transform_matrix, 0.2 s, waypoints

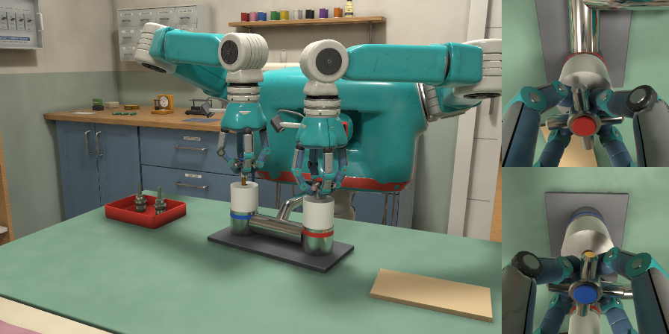R 478 -84 140, 0 0 -100, -53 85 0, 15, tips 0 -14 120, 15 0 120, 0 14 121, -13 0 121. L 514 69 124, 0 0 -100, -87 -50 -1, 15, tips 0 14 121, 15 0 121, 0 -14 121, -13 0 121. Base. Camera 1262 230 338, -91 -35 -23, -36 93 0
right matrix: -0.850 -0.526 -0.004 0.478 -0.526 0.850 0.000 -0.084 0.004 0.002 -1.000 0.140; gripper: 0.015; thumb: 0.000 -0.014 0.120; index: 0.015 0.000 0.120; middle: 0.000 0.014 0.121; ring: -0.013 0.000 0.121
left matrix: 0.502 -0.865 0.005 0.514 -0.865 -0.502 0.005 0.069 -0.002 -0.006 -1.000 0.124; gripper: 0.015; thumb: 0.000 0.014 0.121; index: 0.015 0.000 0.121; middle: 0.000 -0.014 0.121; ring: -0.013 0.000 0.121
base: 0.000 0.000 0.000

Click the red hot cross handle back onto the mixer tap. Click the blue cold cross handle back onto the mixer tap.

right matrix: -0.851 -0.525 -0.004 0.477 -0.525 0.851 0.000 -0.085 0.003 0.002 -1.000 0.144; gripper: 0.000; thumb: 0.000 0.014 0.099; index: -0.023 0.000 0.086; middle: 0.000 -0.023 0.087; ring: 0.023 0.000 0.086
left matrix: 0.502 -0.865 0.006 0.514 -0.865 -0.502 0.005 0.069 -0.001 -0.008 -1.000 0.125; gripper: 0.000; thumb: 0.000 -0.016 0.097; index: -0.024 0.002 0.086; middle: 0.000 0.025 0.086; ring: 0.025 0.002 0.085
